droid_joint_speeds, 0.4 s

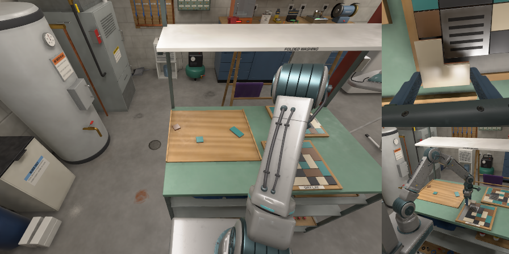R joints 15 42 -21 99 21 42 42, 522 -265 56, 0 0 -100, -100 -4 0, 78. Torso joints 545. Base. Camera 4 151 717, 69 1 -72, 2 -100 0

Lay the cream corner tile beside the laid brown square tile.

[0.02, 0.06, 0.03, 0.00, 0.02, -0.06, -0.02, 0.38, 0.000, 0.000, 0.000, 0.000]
